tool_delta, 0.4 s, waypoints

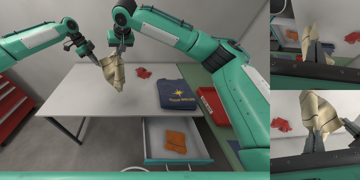R -87 236 507, -25 88 41, -94 -12 -32, 3. L -234 317 550, 42 91 -2, 10 -2 99, 2. Base. Head 0 45. Camera 1469, 0 71 70, 100 0 0

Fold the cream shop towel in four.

R509504514492492491503 L496503475502522520499 B500500500 E500500
